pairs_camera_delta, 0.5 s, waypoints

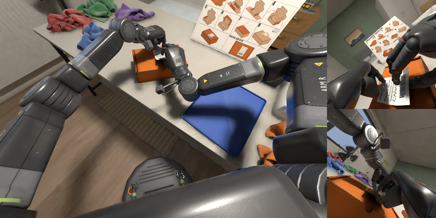R 5 -234 531, -29 -41 86, -16 -87 -47, 13, tips 15 33 125, 21 61 126, 4 61 126, -12 62 122, -27 63 109. L -8 -299 582, 26 20 95, -68 74 3, 0, tips 13 -41 122, 18 -52 125, 6 -43 68, -10 -41 61, -21 -40 55. Base. Camera 1246, 4 -47 -88

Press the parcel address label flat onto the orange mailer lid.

R: position x=+0 y=+0 z=+0 grip=+1 thumb thumb_x=+0 thumb_y=+0 thumb_z=-1 index index_x=+0 index_y=+0 index_z=+0 middle middle_x=+0 middle_y=+0 middle_z=+0 ring ring_x=+0 ring_y=+0 ring_z=+0 little little_x=+0 little_y=+1 little_z=+0 | L: position x=-1 y=+4 z=+6 rotation rx=+0.1 ry=+0.0 rz=-0.1 thumb thumb_x=+2 thumb_y=-17 thumb_z=-7 index index_x=+3 index_y=+18 index_z=-8 middle middle_x=+0 middle_y=-1 middle_z=-1 ring ring_x=+0 ring_y=-1 ring_z=-1 little little_x=+0 little_y=+0 little_z=+0 | base forward=+0 left=+0 turn_left=+0.0
